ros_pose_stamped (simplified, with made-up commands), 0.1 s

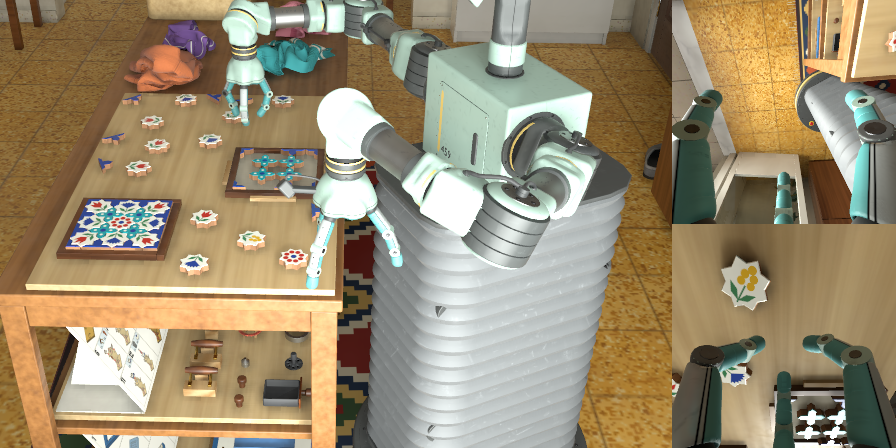R 288 -659 66, 0 1 -100, -56 83 1, 50, tips 0 -33 146, 28 16 146, -29 17 146. L 425 189 225, 0 0 -100, 0 -100 0, 142, tips 0 82 147, 71 -41 147, -71 -41 147. Base. Camera 917 1224 1018, -35 -76 -54, -91 41 1
right_pose: {position: {x: 0.2880, y: -0.6590, z: 0.0657}, orientation: {x: -0.295, y: 0.955, z: 0.003, w: 0.000}}
right_gripper: {position: 0.0500}
right_thumb: {thumb_x: 0.0000, thumb_y: -0.0327, thumb_z: 0.1464}
right_index: {index_x: 0.0285, index_y: 0.0164, index_z: 0.1464}
right_middle: {middle_x: -0.0290, middle_y: 0.0168, middle_z: 0.1465}
left_pose: {position: {x: 0.4245, y: 0.1895, z: 0.2248}, orientation: {x: -1.000, y: -0.001, z: 0.000, w: 0.000}}
left_gripper: {position: 0.1421}
left_thumb: {thumb_x: 0.0000, thumb_y: 0.0820, thumb_z: 0.1466}
left_index: {index_x: 0.0711, index_y: -0.0410, index_z: 0.1465}
left_middle: {middle_x: -0.0711, middle_y: -0.0410, middle_z: 0.1465}
base: {forward: 0.0000, left: 0.0000, turn_left: 0.000}

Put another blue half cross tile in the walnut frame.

right_pose: {position: {x: 0.2644, y: -0.7446, z: 0.0643}, orientation: {x: -0.064, y: 0.998, z: -0.001, w: -0.002}}
right_gripper: {position: 0.0503}
right_thumb: {thumb_x: 0.0000, thumb_y: -0.0320, thumb_z: 0.1470}
right_index: {index_x: 0.0284, index_y: 0.0163, index_z: 0.1464}
right_middle: {middle_x: -0.0297, middle_y: 0.0173, middle_z: 0.1465}
left_pose: {position: {x: 0.4244, y: 0.1894, z: 0.2247}, orientation: {x: -1.000, y: -0.001, z: 0.000, w: 0.000}}
base: {forward: -0.0001, left: 0.0000, turn_left: 0.000}
